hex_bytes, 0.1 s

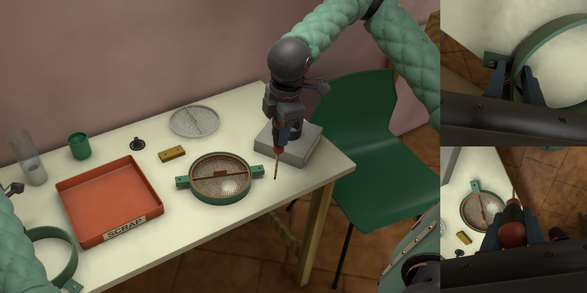R 137 654 734, 0 100 0, 30 0 -95, 28. L -536 911 604, 1 100 0, 86 -1 -51, 24. Camera 940, 0 68 73, 100 1 0

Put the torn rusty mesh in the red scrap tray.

800800800800800800FFF8058087FC800800800C77
